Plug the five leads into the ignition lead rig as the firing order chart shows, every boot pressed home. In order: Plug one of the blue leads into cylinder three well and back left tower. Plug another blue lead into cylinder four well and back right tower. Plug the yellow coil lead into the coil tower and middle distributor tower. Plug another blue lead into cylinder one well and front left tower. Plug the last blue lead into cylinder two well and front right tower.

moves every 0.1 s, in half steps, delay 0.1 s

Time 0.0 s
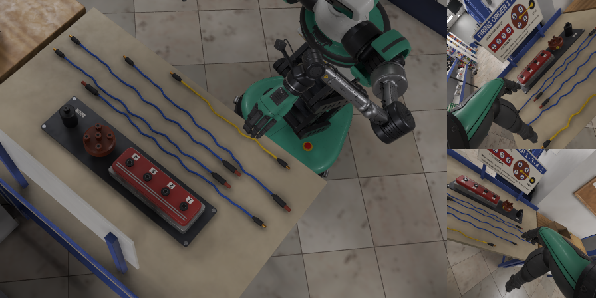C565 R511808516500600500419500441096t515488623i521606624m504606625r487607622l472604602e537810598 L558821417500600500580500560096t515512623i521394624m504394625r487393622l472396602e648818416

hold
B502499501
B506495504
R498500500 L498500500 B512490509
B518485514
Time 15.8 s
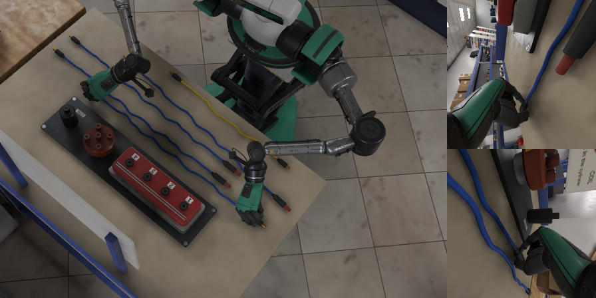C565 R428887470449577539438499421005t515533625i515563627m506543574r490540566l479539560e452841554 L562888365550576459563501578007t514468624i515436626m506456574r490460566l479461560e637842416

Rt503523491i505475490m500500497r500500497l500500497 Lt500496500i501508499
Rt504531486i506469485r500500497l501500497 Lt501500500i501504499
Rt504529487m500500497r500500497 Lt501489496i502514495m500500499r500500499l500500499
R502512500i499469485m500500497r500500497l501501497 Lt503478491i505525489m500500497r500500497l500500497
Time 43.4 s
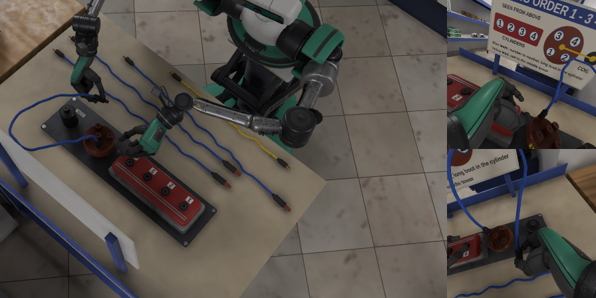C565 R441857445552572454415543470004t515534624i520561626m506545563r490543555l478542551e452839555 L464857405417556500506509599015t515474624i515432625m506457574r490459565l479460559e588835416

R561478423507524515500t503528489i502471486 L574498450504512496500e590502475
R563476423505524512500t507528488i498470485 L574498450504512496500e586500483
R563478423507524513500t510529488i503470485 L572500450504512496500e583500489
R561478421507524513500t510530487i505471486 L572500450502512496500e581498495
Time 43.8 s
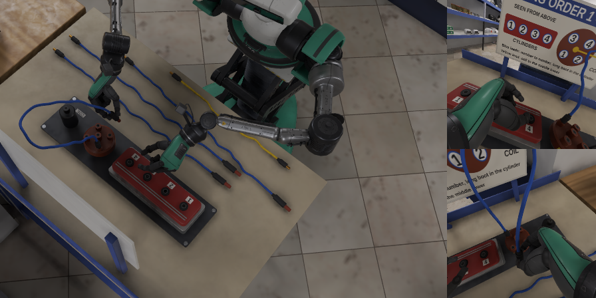C565 R453852428537578450407536488004t512534624i517560625m506545563r490543555l478542551e455832537 L480857395418557509514506599015t515474624i515432625m506457574r490460566l478461560e607835413

R561478421507526515500 L572500450502512496500
R561478423507526515500 L574498450504512496500
R563480423507524513500 L574500450504512496500
R563478421505524512500 L572498450502512496500
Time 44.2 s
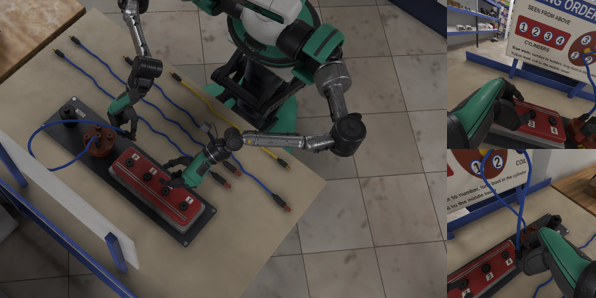C565 R466848411520583449404527507004t517534624i516560625m506545563r490543555l478542551e467824515 L496857385421559517523503597015t515474624i515432625m506457574r490460566l478461560e623836413

R561480423505524514500e595470402 L570500452502512496500e557502511
R554484430501522514500e593478417 L564500457504510498500e551498512
R545492444497518516500e581492439 L551500464502510498500
R527506462489512517500e539502469 L532502475
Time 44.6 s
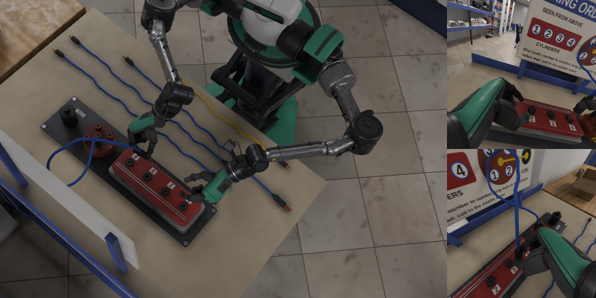C565 R477845396503585448404517523004t517534624i516560625m506545563r490543555l478542551e486820497 L510858376423559524530500595015t515474624i515432625m506457574r490460566l478461560e634837416

R514518479480506520500 L515504483500504498500
R503528492476502522500t501526489i504475488 L501506490
R498532498474500522500t500518493i502482493m500500499 L496506496
R498530500474500520500t501516495i502485495 L496506498
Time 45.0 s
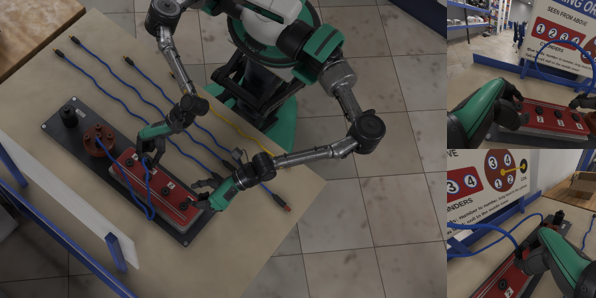C565 R478850393489575435403506524004t515533624i516560625m506545562r490543555l478542551e483823498 L511859373424560526532500595015t515474624i515432625m506457574r490460566l478461560e634837416

R500526500477500516500t503519493i503482493 L496506496
R500520500483500511500t504523492i504479492 L496504496
R500512500489500507500t504526490i504476490m500500501
R500504500t503517494i501484494
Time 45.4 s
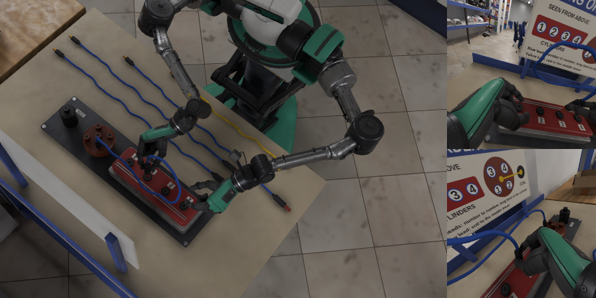C565 R478854392483565426403500523004t515534624i517560626m506545562r490543555l478542551e480825500 L511860372424560525532500595015t515474624i515432625m506457574r490460566l478461560e633838416

Rt503514496i501486495
hold
hold
hold
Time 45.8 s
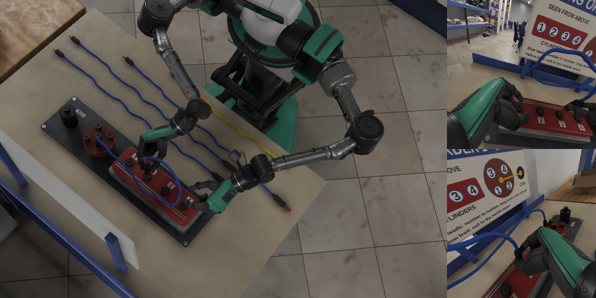C565 R478854392482564425403500523005t515533625i516560625m506545563r490543555l478542551e480825500 L511860372424560525532500595015t515474624i515432625m506457574r490460566l478461560e633837416

hold
hold
hold
hold
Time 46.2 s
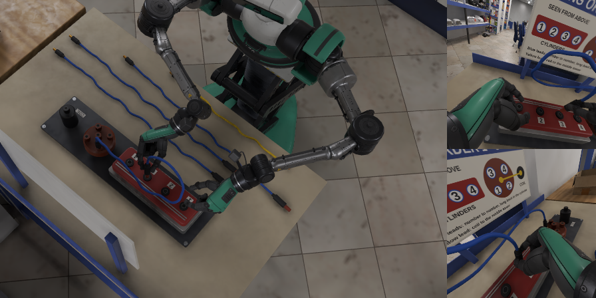C565 R478854392482564425403500523005t515533625i516560625m506545563r490543555l478542551e480825500 L511860372424560525532500595015t515474624i515432625m506457574r490460566l478461560e633837416

hold
hold
hold
hold
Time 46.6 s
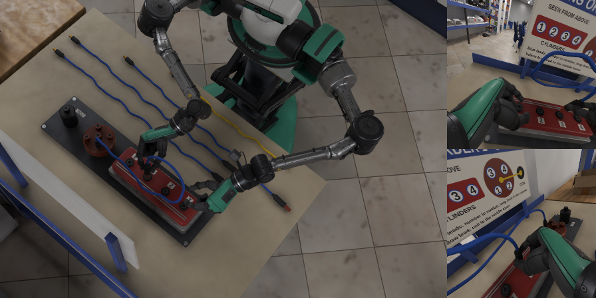C565 R478854392482564426403500523005t515533625i516560625m506545563r490543555l478542551e480825500 L511860372424560525532500595015t515474624i515432625m506457574r490460566l478461560e633837416

R498504500510500497500
R496508498518500496500e515496489
R496508498519500494500e517494487
R498504498514500495500
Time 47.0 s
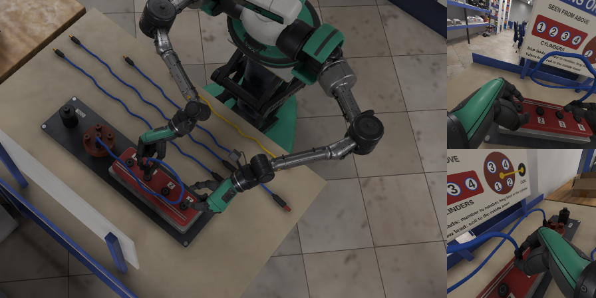C565 R477856392484572432403500523005t515533625i516560625m506545563r490543555l478542551e482825498 L511860372424560525532500595015t515474624i515432625m506457574r490460566l478461560e633837416

R500502500508500497500t503516495i502487496
hold
hold
hold
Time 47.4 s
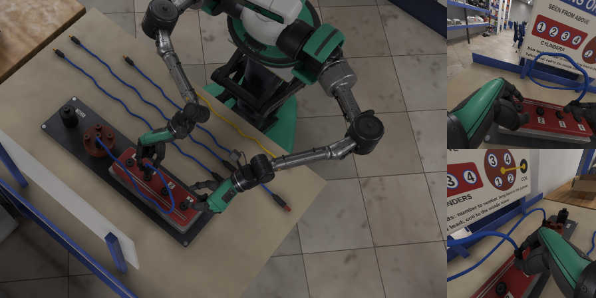C565 R477857392485575435403501523005t515533625i516561626m506545563r490543555l478542551e483825498 L511860372424560525532500595015t515474624i515432625m506457574r490460566l478461560e633837416

hold
hold
hold
hold
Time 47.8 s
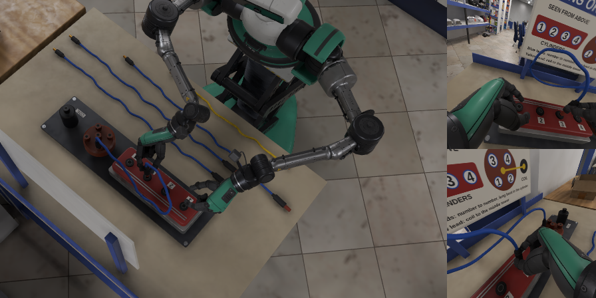C565 R477857392485575435403501523005t515533625i516561626m506545563r490543555l478542551e483825498 L511860372424560525532500595015t515474624i515432625m506457574r490460566l478461560e633837416

hold
hold
hold
hold
hold
